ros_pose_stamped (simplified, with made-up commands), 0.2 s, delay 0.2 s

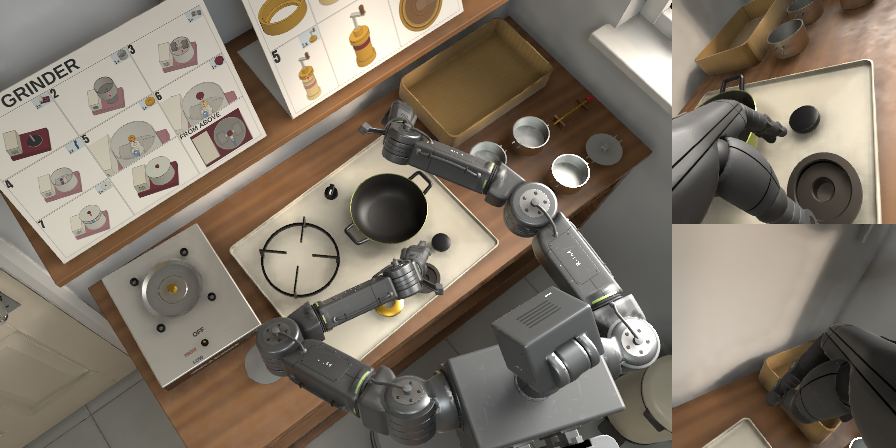R 731 39 272, 36 18 -92, 74 -65 17, 0, tips 8 45 99, 16 34 102, 5 37 56, -8 34 50, -17 34 45. L 410 35 88, -10 -18 -98, -87 49 0, 81, tips 13 11 103, 20 -86 105, 5 -89 105, -8 -34 55, -18 -32 50. Base. Camera -36 372 1629, 37 -10 -92, -28 -96 -1
right_pose: {position: {x: 0.7308, y: 0.0390, z: 0.2718}, orientation: {x: -0.884, y: -0.420, z: -0.206, w: 0.003}}
right_gripper: {position: 0.0000}
right_thumb: {thumb_x: 0.0083, thumb_y: 0.0445, thumb_z: 0.0995}
right_index: {index_x: 0.0160, index_y: 0.0337, index_z: 0.1022}
right_middle: {middle_x: 0.0052, middle_y: 0.0373, middle_z: 0.0562}
right_ring: {ring_x: -0.0082, ring_y: 0.0343, ring_z: 0.0500}
right_little: {little_x: -0.0175, little_y: 0.0338, little_z: 0.0452}
left_pose: {position: {x: 0.4097, y: 0.0350, z: 0.0881}, orientation: {x: 0.504, y: -0.857, z: 0.052, w: 0.090}}
left_gripper: {position: 0.0806}
left_thumb: {thumb_x: 0.0127, thumb_y: 0.0107, thumb_z: 0.1032}
left_index: {index_x: 0.0198, index_y: -0.0857, index_z: 0.1054}
left_middle: {middle_x: 0.0052, middle_y: -0.0892, middle_z: 0.1055}
left_ring: {ring_x: -0.0082, ring_y: -0.0342, ring_z: 0.0549}
left_little: {little_x: -0.0178, little_y: -0.0324, little_z: 0.0495}
base: {forward: 0.0000, left: 0.0000, turn_left: 0.000}

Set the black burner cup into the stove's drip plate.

right_pose: {position: {x: 0.7309, y: 0.0390, z: 0.2719}, orientation: {x: -0.884, y: -0.420, z: -0.206, w: 0.003}}
right_thumb: {thumb_x: 0.0154, thumb_y: 0.0493, thumb_z: 0.0977}
right_index: {index_x: 0.0159, index_y: 0.0353, index_z: 0.1025}
right_middle: {middle_x: 0.0050, middle_y: 0.0371, middle_z: 0.0566}
right_ring: {ring_x: -0.0083, ring_y: 0.0342, ring_z: 0.0499}
right_little: {little_x: -0.0176, little_y: 0.0338, little_z: 0.0457}
left_pose: {position: {x: 0.4057, y: 0.0299, z: 0.0531}, orientation: {x: 0.504, y: -0.857, z: 0.052, w: 0.090}}
left_thumb: {thumb_x: 0.0128, thumb_y: 0.0103, thumb_z: 0.1036}
left_index: {index_x: 0.0202, index_y: -0.0896, index_z: 0.1041}
left_middle: {middle_x: 0.0052, middle_y: -0.0894, middle_z: 0.1054}
left_ring: {ring_x: -0.0082, ring_y: -0.0343, ring_z: 0.0550}
left_little: {little_x: -0.0174, little_y: -0.0323, little_z: 0.0489}
